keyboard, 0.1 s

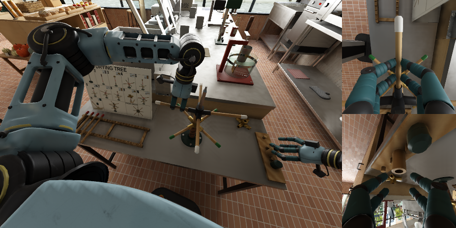R 491 498 215, -32 72 61, -89 0 -46, 44, tips 18 -30 131, 19 30 131, -19 31 131, -19 -30 131. L 28 350 325, -10 99 3, 20 -1 98, 5, tips 19 9 130, 19 -12 131, -19 -12 130, -19 9 131. Base. Camera 1368, 0 78 63, 100 0 0

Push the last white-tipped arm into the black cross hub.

L> d2 f1 x5
